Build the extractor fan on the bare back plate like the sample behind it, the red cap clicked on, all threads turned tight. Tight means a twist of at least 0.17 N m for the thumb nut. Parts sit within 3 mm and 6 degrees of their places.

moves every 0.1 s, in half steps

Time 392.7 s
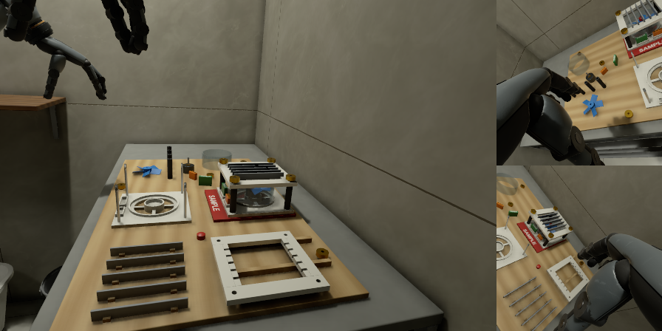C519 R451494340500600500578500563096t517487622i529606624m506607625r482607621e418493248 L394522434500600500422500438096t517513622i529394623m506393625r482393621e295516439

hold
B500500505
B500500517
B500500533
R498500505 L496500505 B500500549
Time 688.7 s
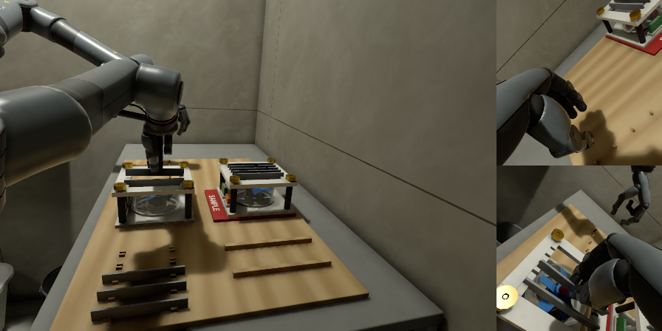C519 R451556406498600508469492595000t516540623i524555624m506554625r487542557e449520292 L441552486500600499400500491030t517477623i526430625m506430625r487460567e333471476

R501504497
hold
hold
hold
R499502498499496498500
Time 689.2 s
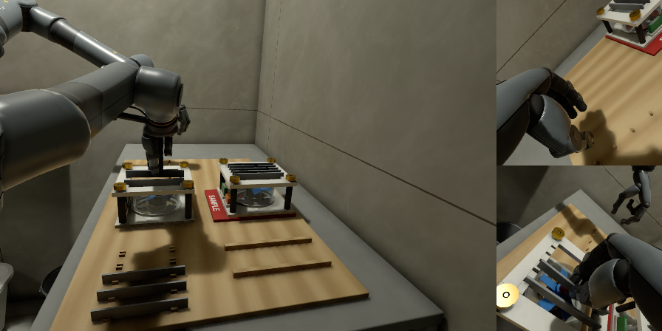C519 R451557406498600509470491595000t516540623i524555624m506554625r487542557e449520292 L441552486500600499400500491030t517477623i526430625m506430625r487460567e334471476

R498504496497494499500
R499504498497496499500
R500506500499496498500
R500506500
R499506503
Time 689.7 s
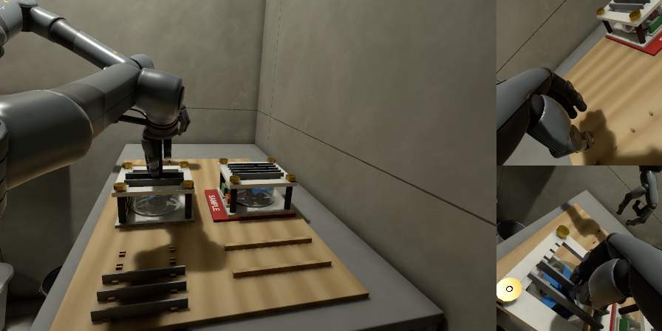C519 R451558406499600507466493594000t516540623i524555624m506554625r487542557e449520293 L441552486500600499400500491030t517477623i526430625m506430625r487460567e334471476

R499504503
R499504503
R498506501
R500506500
R500506500
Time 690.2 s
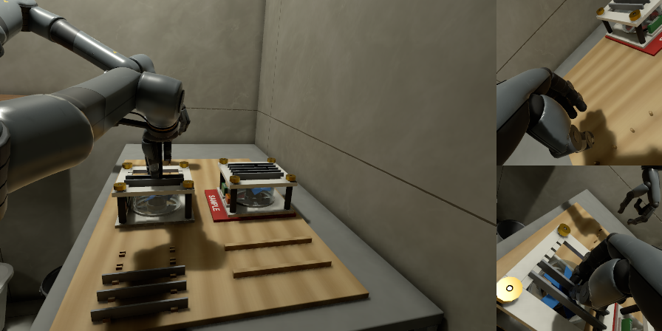C519 R451560406499600507466493594000t516540623i524555624m506554625r487542557e449521293 L441552486500600499400500491030t517477623i526430625m506430625r487460567e334471476

R500506500
hold
hold
Rt502513496i500494498m500493497
R500504500t500499500i500499500m500499500
Ri500501500m500501500
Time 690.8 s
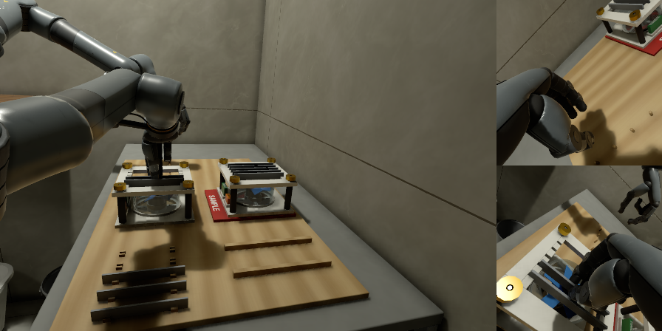C519 R451560406499600507465493594000t516538624i524556624m506554625r487542557e449521293 L441552486500600499400500491030t517477623i526430625m506430625r487460567e334471476

R498504501498500501500t500499500i500502500m500502500
R499504503t500499500i500503500m500503500
R499498503t500498500i500503500m500503500
R499492503t500494499i500505500m500505500r500499503
R500484500t501494499i500503500r500499505
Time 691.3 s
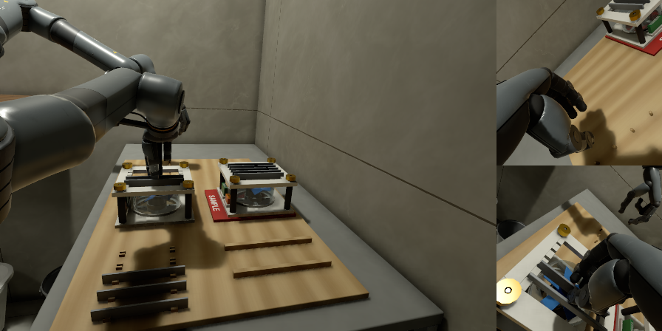C519 R450560407499600507466493594009t516534623i525561624m506559625r487541559e449521294 L441552486500600499400500491030t517477623i526430625m506430625r487460567e334471476

R503476487t501496500r500498506
R508474471t500499500r500499506
R515480445r500500505
R520488420501502502500
R520496407
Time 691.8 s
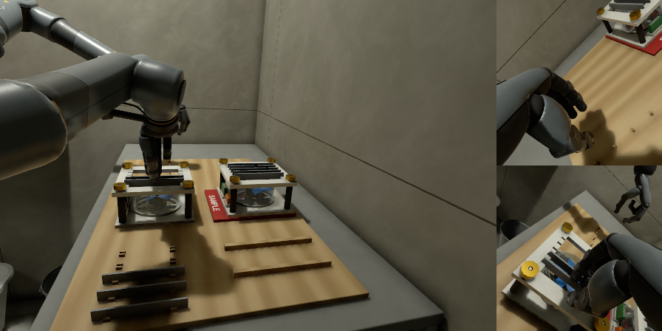C519 R454555393499600507466493594013t517532623i525561624m506561625r487540566e448518283 L441552486500600499400500491030t517477623i526430625m506430625r487460567e333471476

R521500404501502502500
R522504403e464478417
R522506403500502500500e461476423
R523510405498504501500
R521518406
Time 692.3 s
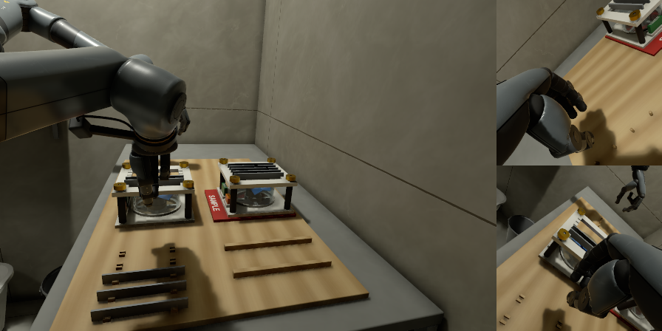C519 R460557366499600508469492595013t517532623i525561624m506561625r487541567e437514261 L441552486500600499400500491030t517477623i526430625m506430625r487460567e334471476

R521526409501502502500
R520532411
R516542431
R510548454
R506540477498502501500
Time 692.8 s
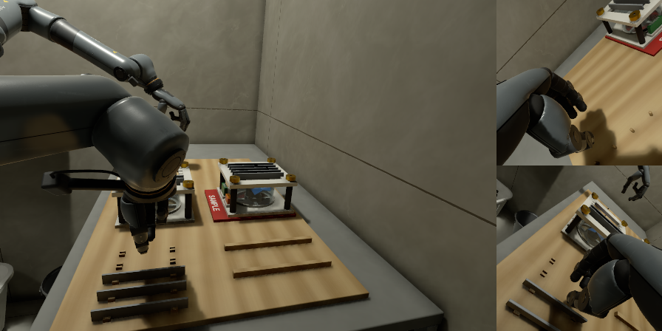C519 R464567348498600508470491595013t517532623i525561624m506561625r487541567e427512250 L441552486500600499400500491030t517477623i526430625m506430625r487460567e333471476

R503524492
R500512500
hold
hold
R500498500
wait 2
